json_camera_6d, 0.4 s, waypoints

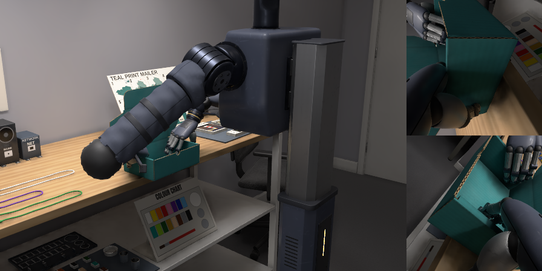R -73 76 1688, -8 95 31, -63 19 -75, 96, tips 15 -12 123, 21 106 124, 3 105 125, -13 106 122, -28 103 103. L -253 105 1535, -50 56 66, -67 23 -70, 3, tips 12 -49 122, 21 -67 124, 4 -67 125, -12 -68 121, -27 -69 109. Base. Camera 1418, -1 -96 -28
{"right": {"position": [-0.073, 0.076, 1.688], "rotation": [0.769, 0.259, -0.584, -0.634, 0.191, -0.750], "gripper": 0.096, "thumb": [0.015, -0.012, 0.123], "index": [0.021, 0.106, 0.124], "middle": [0.003, 0.105, 0.125], "ring": [-0.013, 0.106, 0.122], "little": [-0.028, 0.103, 0.103]}, "left": {"position": [-0.253, 0.105, 1.535], "rotation": [0.545, 0.797, -0.260, -0.675, 0.232, -0.701], "gripper": 0.003, "thumb": [0.012, -0.049, 0.122], "index": [0.021, -0.067, 0.124], "middle": [0.004, -0.067, 0.125], "ring": [-0.012, -0.068, 0.121], "little": [-0.027, -0.069, 0.109]}, "base": [0.000, 0.000, 0.000]}

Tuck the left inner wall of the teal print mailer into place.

{"right": {"position": [-0.073, 0.089, 1.693], "rotation": [0.777, 0.236, -0.584, -0.629, 0.235, -0.741], "gripper": 0.096, "thumb": [0.015, -0.012, 0.123], "index": [0.021, 0.106, 0.124], "middle": [0.005, 0.113, 0.126], "ring": [-0.013, 0.106, 0.122], "little": [-0.028, 0.104, 0.103]}, "left": {"position": [-0.254, 0.108, 1.540], "rotation": [0.539, 0.796, -0.276, -0.676, 0.214, -0.705], "gripper": 0.008, "thumb": [0.012, -0.046, 0.122], "index": [0.021, -0.070, 0.124], "middle": [0.004, -0.070, 0.125], "ring": [-0.013, -0.071, 0.121], "little": [-0.027, -0.072, 0.109]}, "base": [0.000, 0.000, -0.001]}
